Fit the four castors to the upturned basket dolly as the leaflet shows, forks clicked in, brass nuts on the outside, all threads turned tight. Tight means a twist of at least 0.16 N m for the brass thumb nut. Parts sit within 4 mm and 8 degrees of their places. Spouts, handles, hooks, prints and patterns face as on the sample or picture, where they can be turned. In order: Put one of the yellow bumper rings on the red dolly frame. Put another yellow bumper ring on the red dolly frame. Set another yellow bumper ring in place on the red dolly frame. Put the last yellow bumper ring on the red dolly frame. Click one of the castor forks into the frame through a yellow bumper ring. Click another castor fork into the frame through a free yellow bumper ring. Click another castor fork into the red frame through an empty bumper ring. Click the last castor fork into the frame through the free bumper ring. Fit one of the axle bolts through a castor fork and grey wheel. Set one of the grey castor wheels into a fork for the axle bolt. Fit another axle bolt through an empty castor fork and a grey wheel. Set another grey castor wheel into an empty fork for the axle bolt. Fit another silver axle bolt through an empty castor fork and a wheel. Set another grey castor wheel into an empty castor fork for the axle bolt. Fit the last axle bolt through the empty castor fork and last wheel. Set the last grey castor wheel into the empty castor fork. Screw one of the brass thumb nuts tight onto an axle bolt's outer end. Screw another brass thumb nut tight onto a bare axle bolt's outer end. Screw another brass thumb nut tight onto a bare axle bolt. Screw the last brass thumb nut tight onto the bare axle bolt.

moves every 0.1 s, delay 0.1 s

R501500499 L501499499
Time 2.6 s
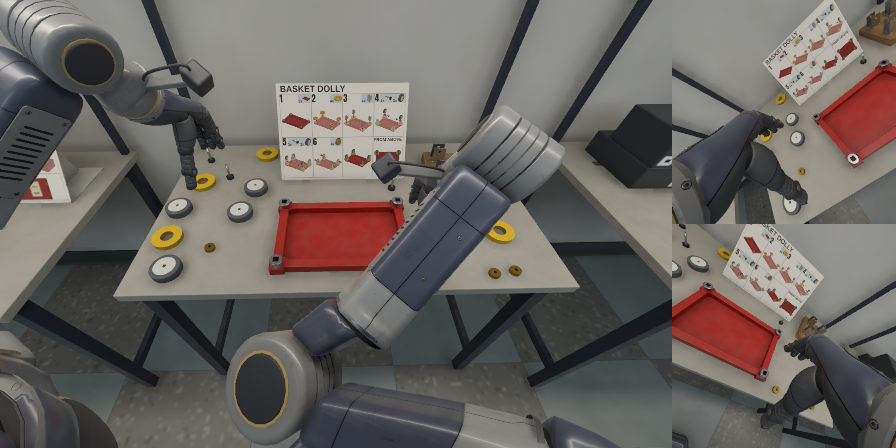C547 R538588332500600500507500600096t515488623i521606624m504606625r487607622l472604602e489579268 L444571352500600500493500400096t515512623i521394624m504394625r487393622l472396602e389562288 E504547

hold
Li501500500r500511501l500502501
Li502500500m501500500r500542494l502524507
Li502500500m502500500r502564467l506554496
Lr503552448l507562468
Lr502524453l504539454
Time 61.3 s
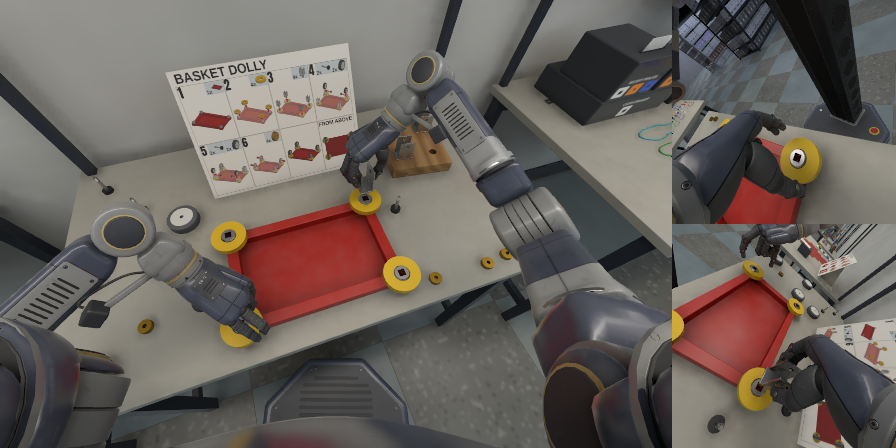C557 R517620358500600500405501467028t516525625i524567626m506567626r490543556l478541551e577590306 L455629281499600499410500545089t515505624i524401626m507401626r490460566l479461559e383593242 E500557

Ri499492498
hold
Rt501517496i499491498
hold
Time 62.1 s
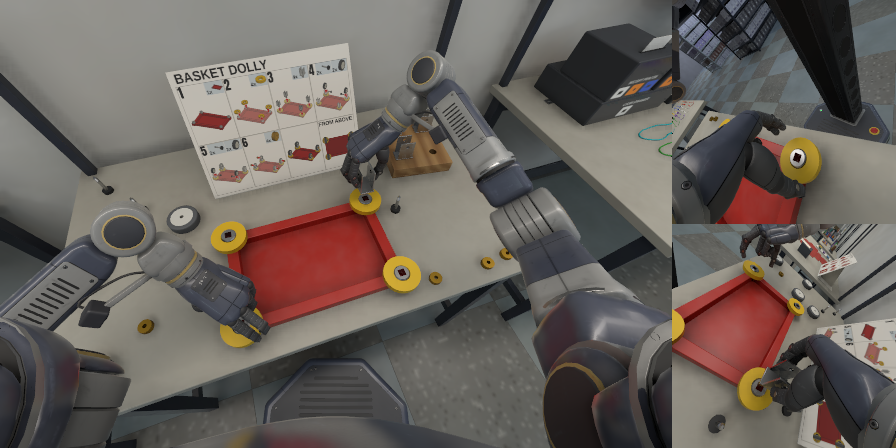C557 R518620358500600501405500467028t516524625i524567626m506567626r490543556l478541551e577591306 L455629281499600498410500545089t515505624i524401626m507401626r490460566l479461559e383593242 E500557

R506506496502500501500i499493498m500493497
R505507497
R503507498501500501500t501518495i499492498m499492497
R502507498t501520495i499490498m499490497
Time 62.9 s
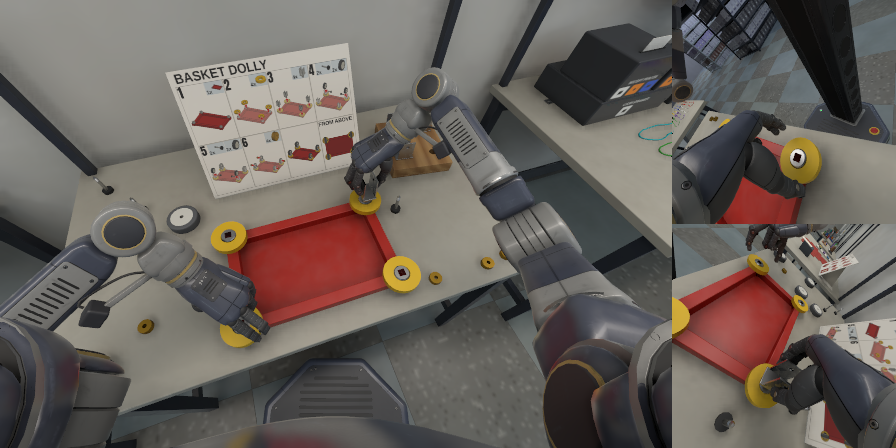C557 R520626357498600503405500467027t515525624i524567626m506567625r490543556l478541551e579595303 L455629281499600498410500545089t515505624i524401626m507401626r490460566l479461559e383593242 E500557

hold
Rt501519495i499491498m499491497
Rt501517496i499492498
Rt501514497i499493498m500493498
Rt501513497i499494498m500494498
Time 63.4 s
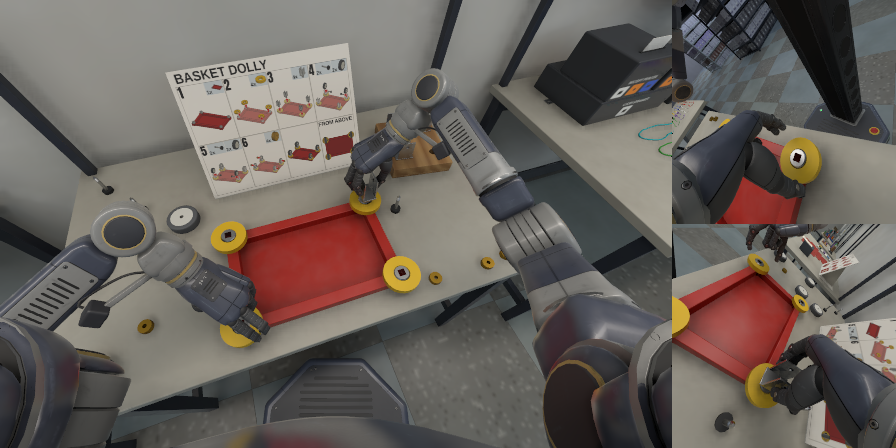C557 R520626357498600503405500467028t515524624i524567626m506567626r490543556l478541551e579595303 L455629281499600499410500545089t515505624i524401626m507401626r490460566l479461559e383593242 E500557

Rt501512497
Ri499495499
Rt501515497i499493499m500493498
Rt502519495i499491498m500491497
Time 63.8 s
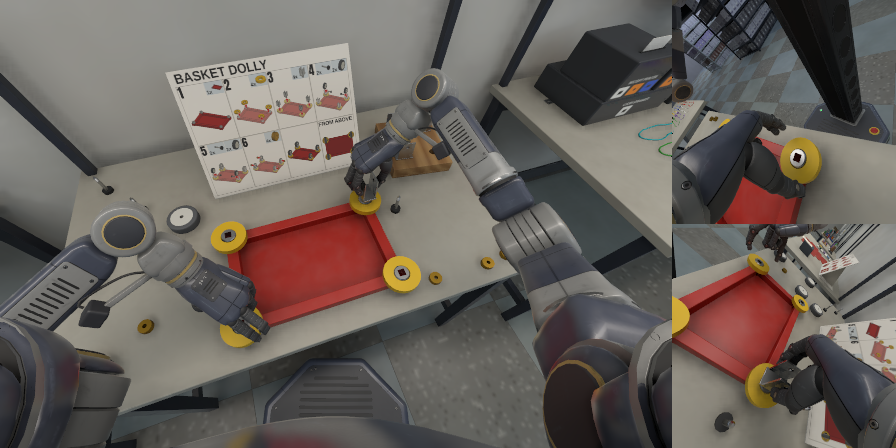C557 R520626357498600503405500467028t515524624i524567626m506567626r490543556l478541551e579595303 L455629281499600498410500545089t515505624i524401626m507401626r490460566l479461559e383593242 E500557

Rt502520494
Rt502522494i499489497m499489496
R501500499t503531489i498484495m499484494
R501502499t504534487i497482494m499483492
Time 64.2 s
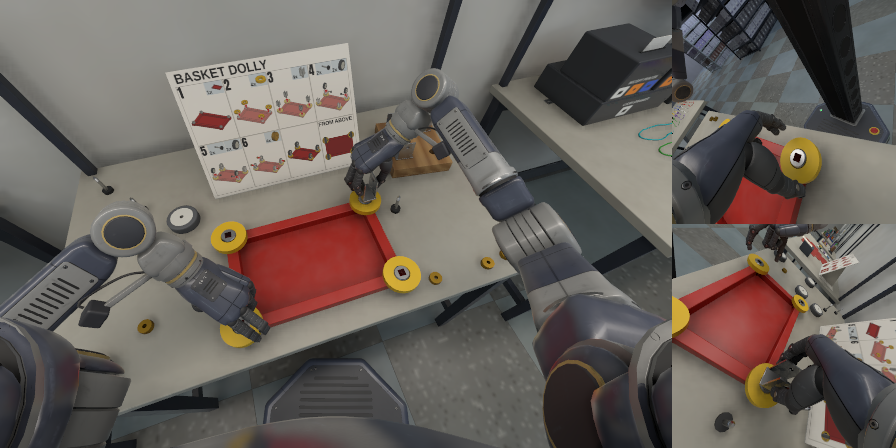C557 R520626357498600503405500467028t515525624i524567626m507568626r490543556l478541551e579595303 L455629281499600499410500545089t515505624i524401626m507401626r490460566l479461559e383593242 E500557

R501505499
R500507499m499483493
R500509499t503533488i498483495
R500509498t503531489i498484495m499485494
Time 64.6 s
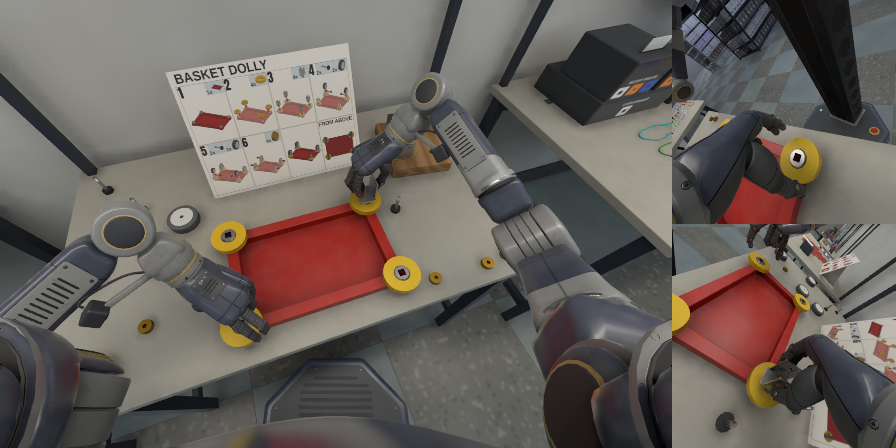C557 R520628357498600503405500467027t516525624i523567626m507567625r490543556l478541551e579596302 L455629281499600499410500545089t515505624i524401626m507401626r490460566l479461559e383593242 E500557

R501509498t502528491i499485496m499486495
R501508499t502525492i499487496m499488495
R501512499t502523493i499489497m499489496
R501515499t502521494
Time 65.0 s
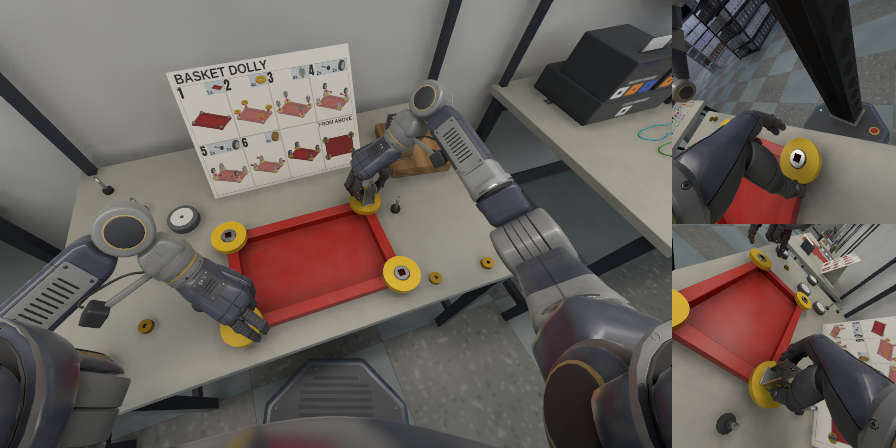C557 R520631357498600504405499467027t515525624i524567626m507567625r490543556l478541551e578597302 L455629281499600499410500545089t515505624i524401626m507401626r490460566l479461559e383593243 E500557

R501517499t502525493i498487497m499488496
R501517499t503535487i497482494m499483494
R502518499t504542483i497479493m499481492
R502519499t505542482m499481492
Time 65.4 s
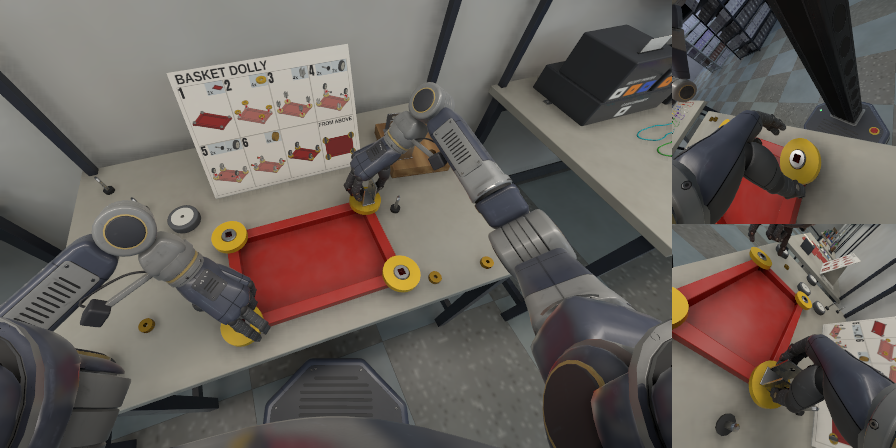C557 R519632358497600504405499467027t515524624i524566625m506566624r490543556l478541551e578598303 L455630282499600499410500545089t515505624i524401626m507401626r490460566l479461559e383594244 E500557

hold
Rt504541483i497480493
Rt504539484i497481493m499482493
Rt503537486i497483494m500484494
Rt503531489i498486495m500487495
R502517499t502529491i499487496m500488496
R502515499t502527491
R502511499t502530491i498486496m499487496
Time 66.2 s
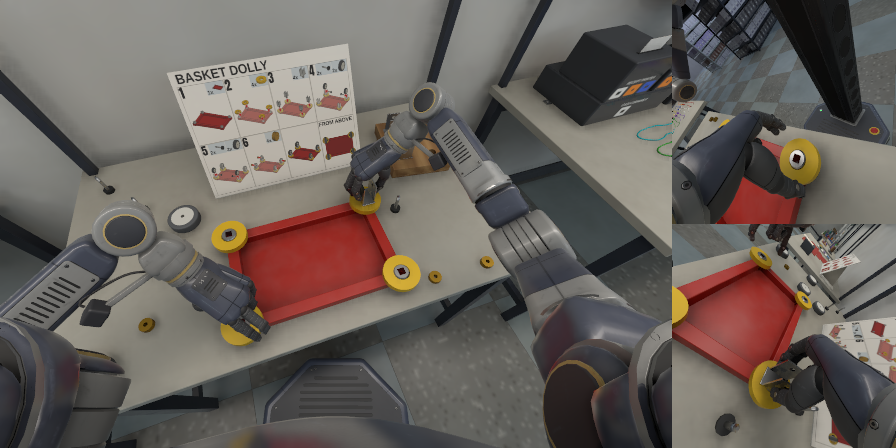C557 R519632358497600505405499467027t515524624i524566625m506566624r490543555l478541551e578598303 L455629282499600499410500545089t515505624i524401626m507401626r490460566l479461559e384594244 E500557

R502506499t503532489m499486495
R502502499t503536487i497483495m499484494
R501498499
R501496499t503535487
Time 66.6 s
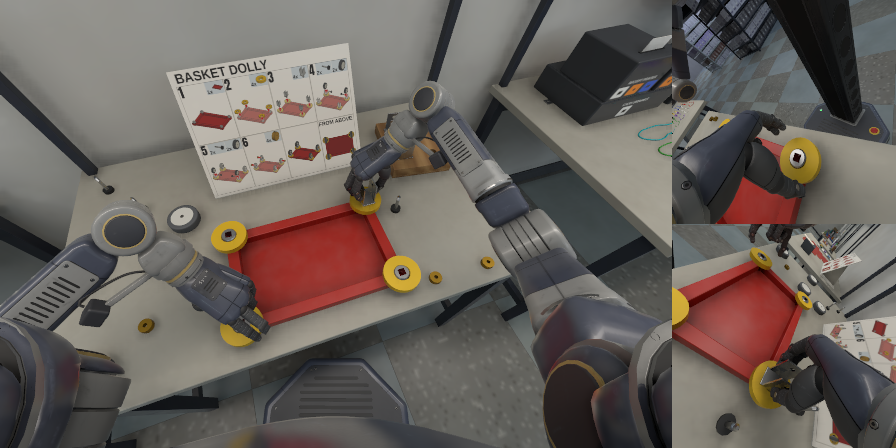C557 R520632357498600504406499467027t515524624i524566625m506566625r490544556l478541551e578598302 L456629282499600498410500545089t515505624i524401626m507401626r490460566l479461559e384593243 E500557

R501495499t503533488i498483494
R501495499t503529491i499485495m500486495
Rt502525493i499487496m500488496
Rt502522494i499489497m500489496
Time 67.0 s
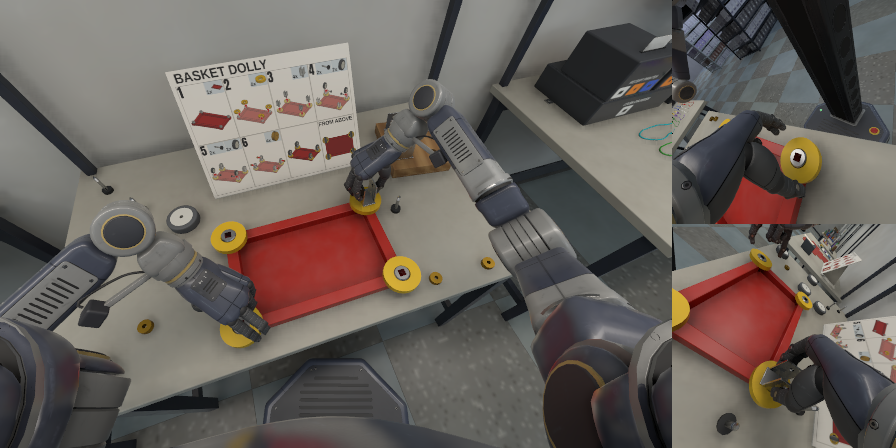C557 R520631356498600503405499467027t515524624i524566626m506566625r490544556l478541551e578597301 L455629281499600498410500545089t515505624i524401626m507401626r490460566l479461559e383593242 E500557

Rt501518495i498490497m499491496
Rt500514497i499493498m499493498
Rt500512497
Rt501516496i499491497m500491497
Rt501521494i498488496m500489495
Rt502523493i498487496m500487495
Rt502526492i498486496m499486494
Rt502529491i498485496m499485494
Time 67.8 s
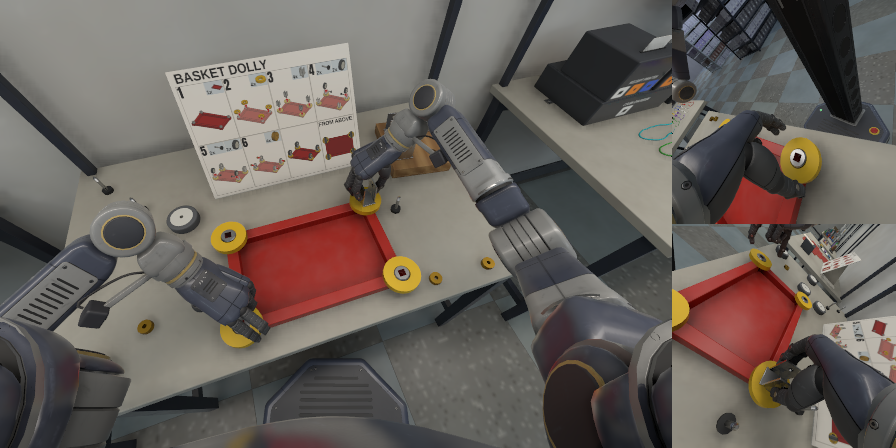C557 R520631357498600503405500467027t515525625i524567626m506567626r490544556l478541551e578597301 L455629281499600498410500545089t515505624i524401626m507401626r490460566l479461559e383593242 E500557

Ri498484495
R501498498t502528491
R501499498t502525492i498486495m499486494
R501500499t502523493i498488496m499488495
R501501499t501516496i499491498m500491497
R501501499t500506499i500497500m500497499
Rt500499500i500501500m500501500
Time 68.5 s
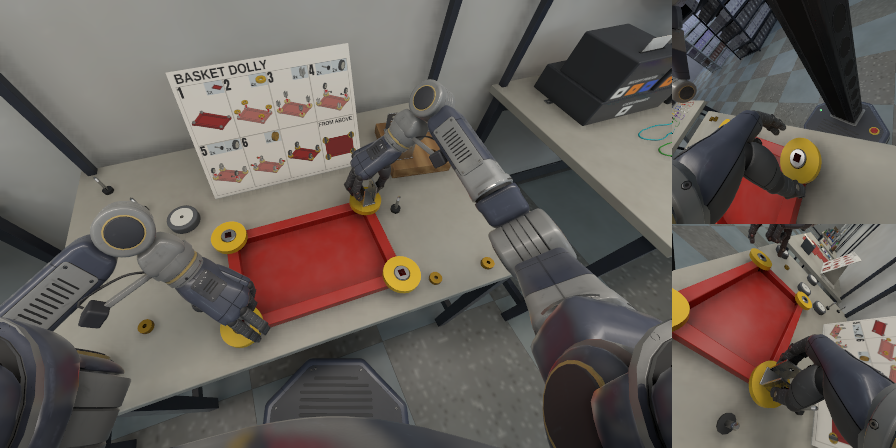C557 R520631357498600503405499467028t515524625i524567626m507567626r490544556l478541551e578598302 L455629281499600499410500545089t515505624i524401626m507401626r490460566l479461559e383593243 E500557

Rt500498500i500502500m500502500
Rt500497500i500503500m500503500
Rt500496500i500504500m500504500
Rt500493500i500508500m500508500r500498504l500499504
R500500498t500496500m500506500l500499503
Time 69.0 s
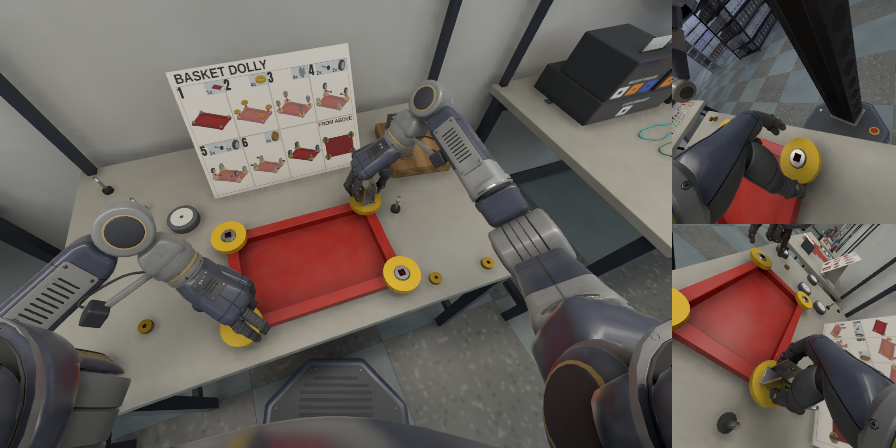C557 R520631357498600503405500467035t515521625i524571626m506571626r490544556l478541551e578598302 L455629281499600498410500545089t515505624i524401626m507401626r490460566l479461559e383593242 E500557

Ri500504499r500498508l501498506
Rr500499504l501500503
Ri500499500r500499503l500500503
Rr500500504l500500502
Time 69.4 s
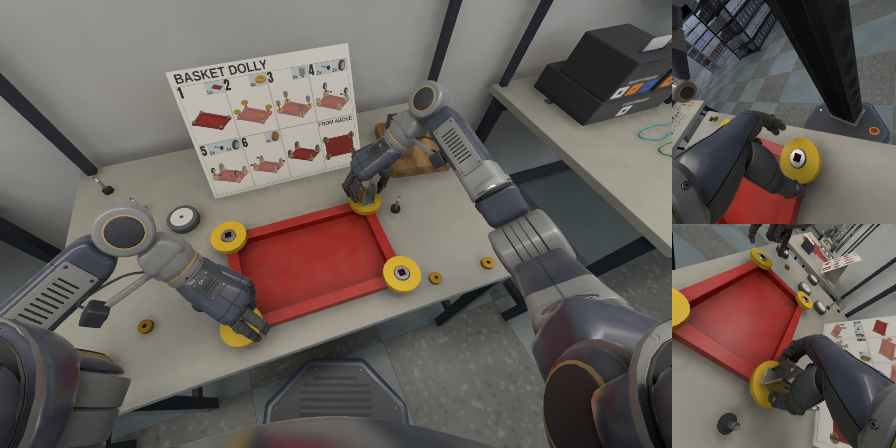C557 R520632357498600503405500467045t515517625i524577625m506577626r490541563l478540556e578598301 L455629281499600499410500545089t515505624i524401626m507401626r490460566l479461559e383593242 E500557

Rr500500505
Rr500500505
Rr500500504l501500501
R501499499
R500496499e502495503
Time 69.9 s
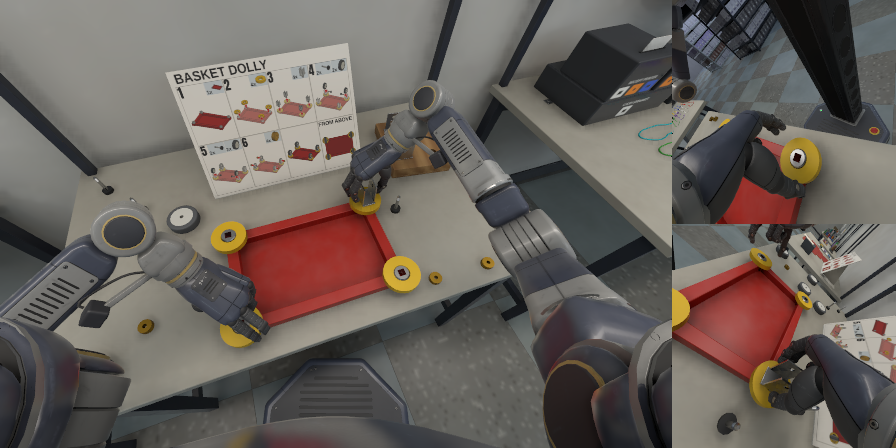C557 R520631357498600503405499468045t515517625i524576626m506577626r490540568l478540559e578598301 L455629281499600499410500545089t515505624i524401626m507401626r490460566l479461559e383593242 E500557

R500490499
R501482500500501500500r500500499
R503476502500503500500r500500498
R504475504500507500500
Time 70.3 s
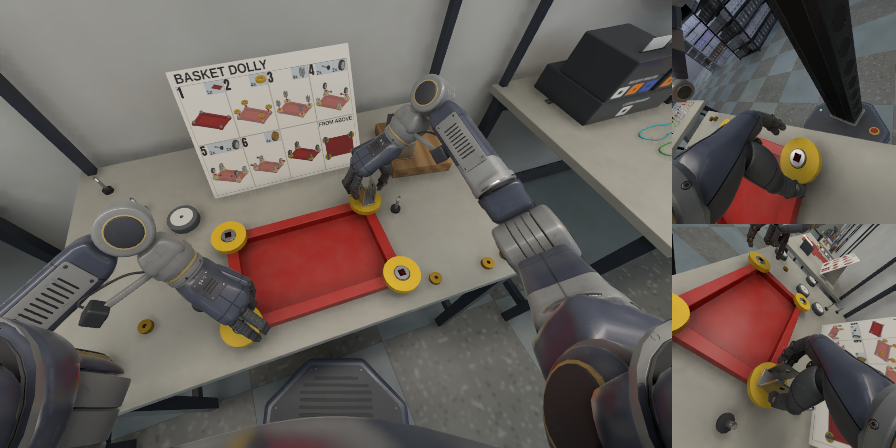C557 R520629357499600503405500468045t515517625i524576626m506577626r490540569l479540559e579596302 L455629281499600498410500545089t515505624i524401626m507401626r490460566l479461559e383593242 E500557

R506476507500511500500t500499500i500502500m500502500r500500498
R508481510500514500500
R509486512500517500500
R509488513500519501500
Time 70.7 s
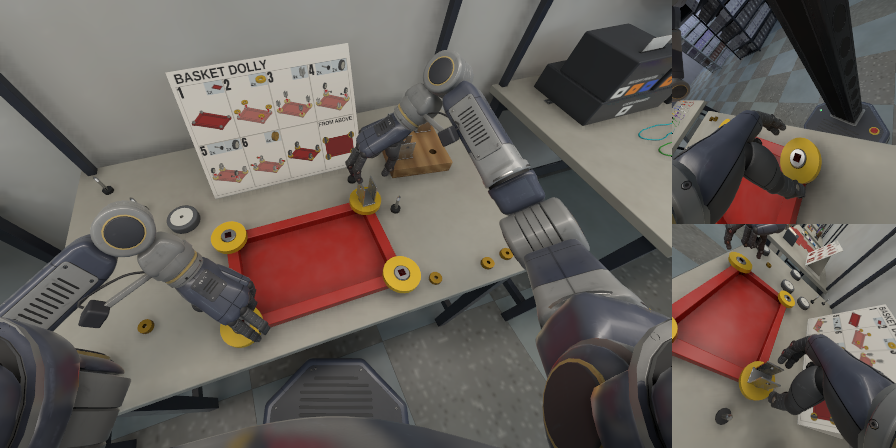C557 R522618360499600503402500483046t515516625i524577626m506578626r490540567l479540559e581593304 L455629281499600499410500545089t515505624i524401626m507401626r490460566l479461559e383593242 E500557

R510489513500519501500
R510490512499518500500
R510490513499518500500e507495499
R510492514500519500500
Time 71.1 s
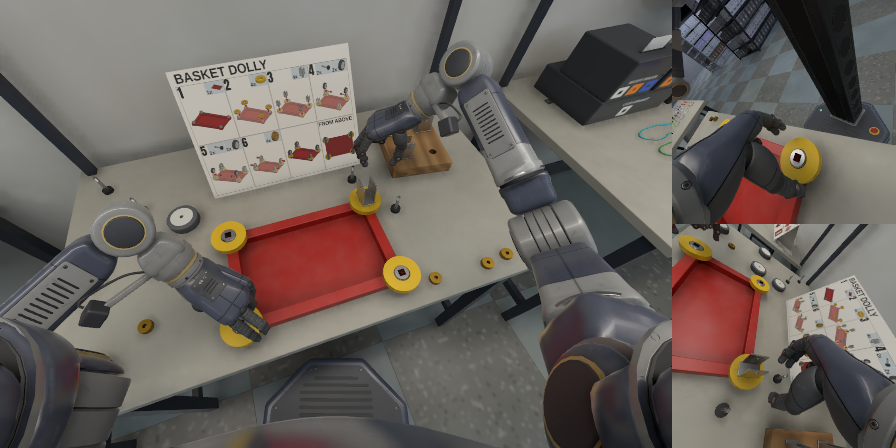C557 R526613366499600502401499511047t515516625i524578626m506579626r490540567l479540559e583592303 L455629281499600499410500545089t515505624i524401626m507401626r490460566l479461559e383593242 E500557

R511495514500519500500
R511497515500518500500
R511499515500518500500
R511500515500519500500
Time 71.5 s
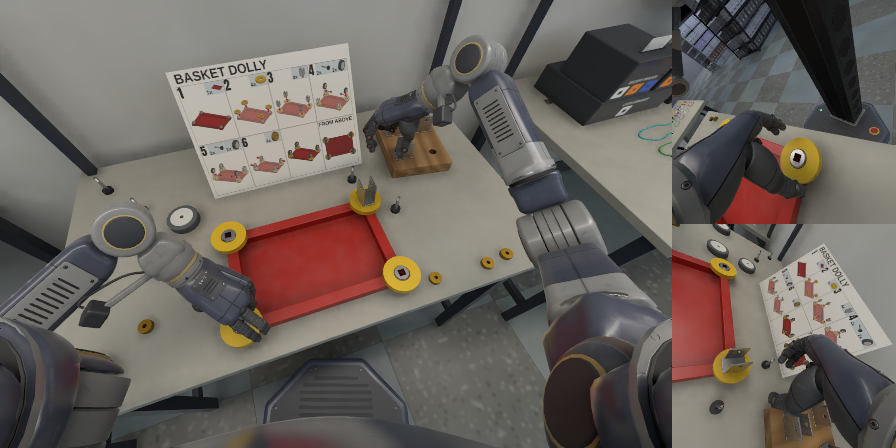C557 R531611373500600502408499538047t515516625i524578626m506579626r490540567l479540559e586591302 L455629281499600499410500545089t515505624i524401626m507401626r490460566l479461559e383593242 E500557

R511500515500519500500
R511499515500518500500
R512499516500518500500
R512501515500518500500
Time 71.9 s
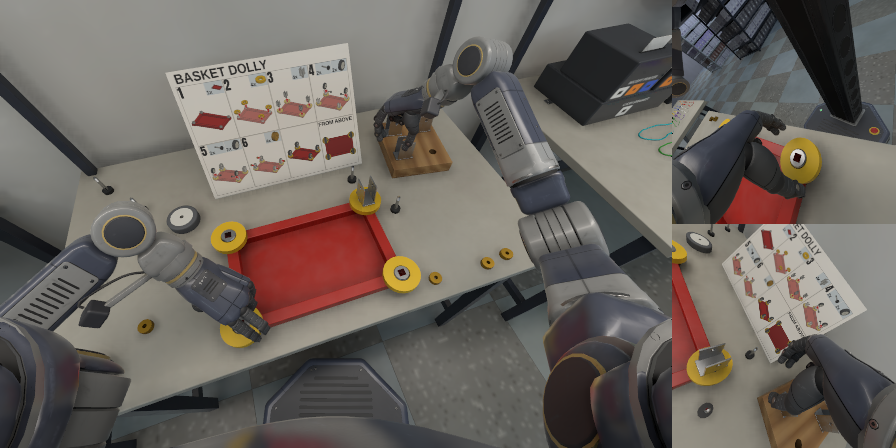C557 R535611380500600501422499563047t515516625i524578626m506579626r490540567l479540559e586592302 L455629281499600499410500545089t515505624i524401626m507401626r490460566l479461559e383593242 E500557

R511502515501519500500e502498501
R510504515500519500500
R511505514500518500500
R511506514500518500500
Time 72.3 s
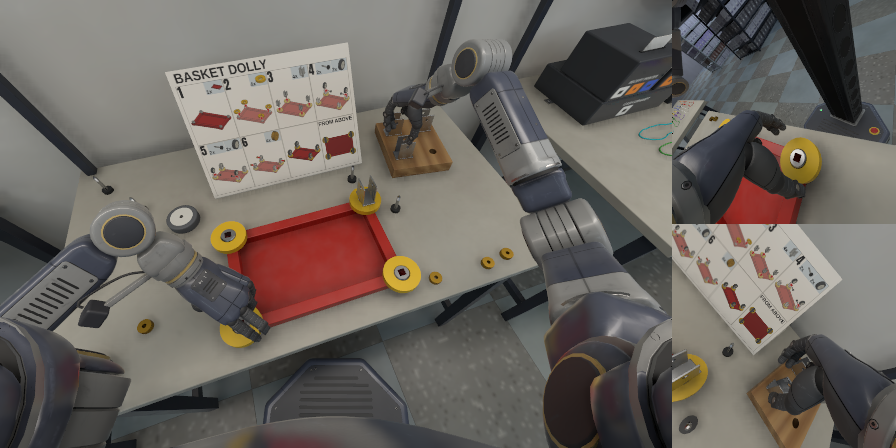C557 R540612387500600501443500582047t515516625i524578626m506579626r490540567l479540559e586590302 L455629281499600499410500545089t515505624i524401626m507401626r490460566l479461559e383593243 E500557

R510507514500518500500
R510508513500518500500
R509509512500516500500
R507511509500513500500
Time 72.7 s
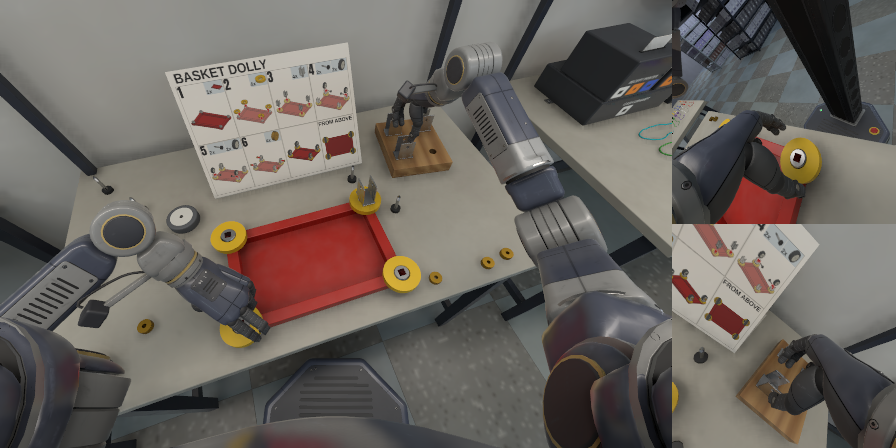C557 R545615394500600500468500595047t515516625i524578626m506579626r490540567l479540559e585591303 L455629281499600499410500545089t515505624i524401626m507401626r490460566l479461559e383593243 E500557

R505512506500509500500
R503511503
R501508500501502499500
R501504499
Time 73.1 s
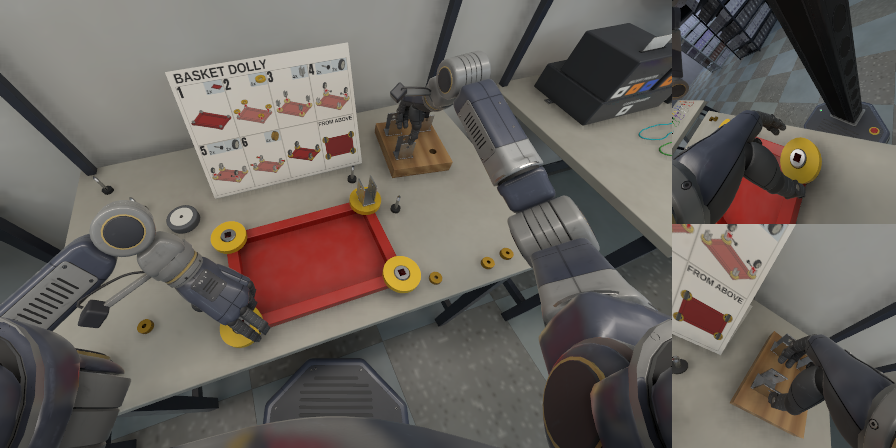C557 R547620397499600499481500598047t515516625i524578626m506579626r490540567l479540559e583591303 L455629281499600499410500545089t515505624i524401626m507401626r490460566l479461559e383593242 E500557

R501501499500500500500
hold
R500499499
hold
